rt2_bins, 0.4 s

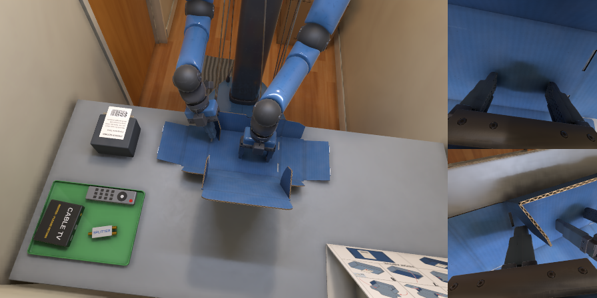R 484 -122 47, 25 36 -90, -4 93 36, 0. L 533 27 16, 14 0 -99, 2 100 0, 80. Base. Camera 923 -73 896, -41 0 -91, -11 99 5

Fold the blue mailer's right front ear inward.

0 101 160 119 128 128 128 255 128 128 128 128 128 128 37 128 128 128
